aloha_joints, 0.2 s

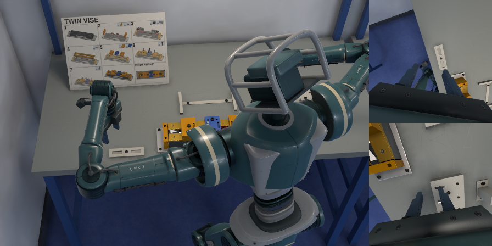R joints 103 66 -110 130 -91 81 -7, 340 -248 80, -1 0 -100, 94 -34 -1, 39. L joints 106 85 -93 113 -84 101 -111, 363 414 176, 0 -1 -100, 66 -75 1, 61. Torso joints 398. Base. Camera -687 597 1409, 60 -26 -75, -41 -91 -1
[1.849, 1.491, -1.630, 1.972, -1.461, 1.755, -1.934, 0.55, 1.790, 1.151, -1.913, 2.274, -1.589, 1.406, -0.117, 0.36, 0.398, 0.000, 0.000, 0.000]

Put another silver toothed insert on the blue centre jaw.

[1.849, 1.490, -1.631, 1.972, -1.462, 1.755, -1.934, 0.55, 1.768, 1.299, -1.928, 2.242, -1.632, 1.414, -0.286, 0.36, 0.398, 0.000, 0.000, 0.000]
